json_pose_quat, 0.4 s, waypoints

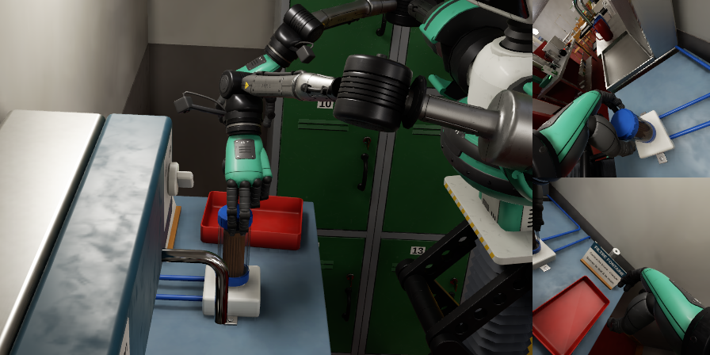R 433 -292 220, 0 0 -100, 100 8 0, 62, tips 15 8 124, 24 86 126, 6 85 125, -10 40 66, -21 39 60. L 481 -4 174, -1 0 -100, -1 -100 0, 65, tips 15 -6 124, 24 -87 126, 6 -86 126, -10 -42 57, -22 -40 52. Base. Camera 614 1205 885, -13 -88 -46, -99 12 5
{"right": {"position": [0.433, -0.292, 0.220], "rotation": [0.003, -0.677, -0.736, 0.000], "gripper": 0.062, "thumb": [0.015, 0.008, 0.124], "index": [0.024, 0.086, 0.126], "middle": [0.006, 0.085, 0.125], "ring": [-0.010, 0.040, 0.066], "little": [-0.021, 0.039, 0.060]}, "left": {"position": [0.481, -0.004, 0.174], "rotation": [0.001, -1.000, 0.003, 0.006], "gripper": 0.065, "thumb": [0.015, -0.006, 0.124], "index": [0.024, -0.087, 0.126], "middle": [0.006, -0.086, 0.126], "ring": [-0.010, -0.042, 0.057], "little": [-0.022, -0.040, 0.052]}, "base": [0.000, 0.000, 0.000]}

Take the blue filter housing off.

{"right": {"position": [0.433, -0.291, 0.220], "gripper": 0.063}, "left": {"rotation": [-0.001, -0.893, 0.450, 0.003], "gripper": 0.067, "index": [0.024, -0.087, 0.125], "middle": [0.006, -0.088, 0.126], "ring": [-0.010, -0.040, 0.063], "little": [-0.021, -0.039, 0.057]}}
